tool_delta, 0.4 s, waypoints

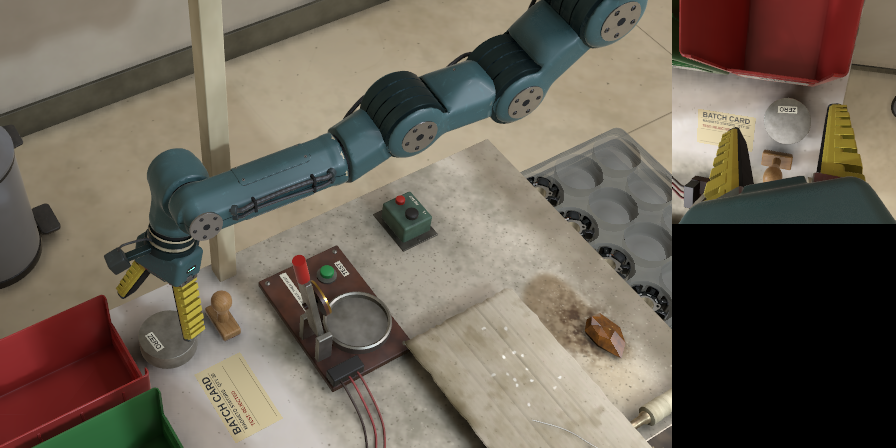R -197 1185 782, -17 95 -24, -82 0 58, 92. Base. Camera 1274, 4 78 63, 100 -5 0

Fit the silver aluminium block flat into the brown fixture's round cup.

R492500525 B500500500
